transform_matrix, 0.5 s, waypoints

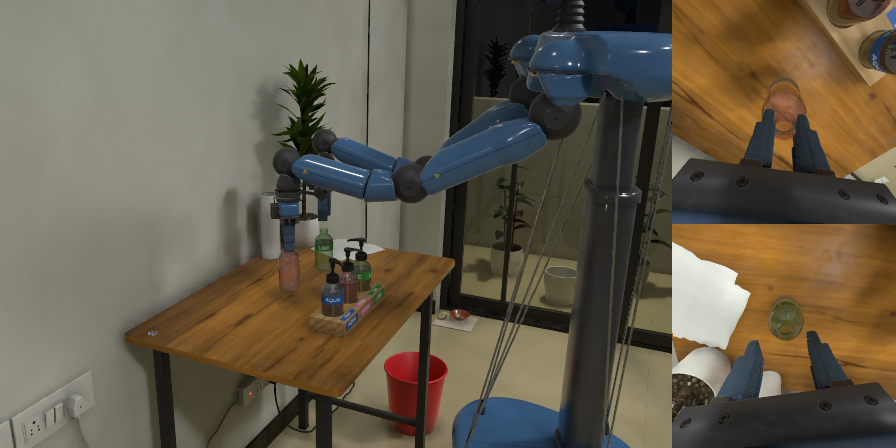R 666 -147 924, 0 0 -100, 0 100 0, 50. L 711 151 923, 0 1 -100, -29 96 1, 23. Base. Camera 348 1773 1500, 14 -94 -30, -99 -15 1
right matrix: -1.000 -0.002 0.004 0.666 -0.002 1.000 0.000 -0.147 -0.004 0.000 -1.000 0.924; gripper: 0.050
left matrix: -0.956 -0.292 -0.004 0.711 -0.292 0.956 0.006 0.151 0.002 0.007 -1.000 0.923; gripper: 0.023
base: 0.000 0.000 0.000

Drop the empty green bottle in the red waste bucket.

right matrix: -1.000 -0.002 0.004 0.666 -0.002 1.000 0.000 -0.144 -0.004 0.000 -1.000 0.873
left matrix: -0.956 -0.293 -0.003 0.711 -0.293 0.956 0.006 0.151 0.001 0.007 -1.000 0.923; gripper: 0.000
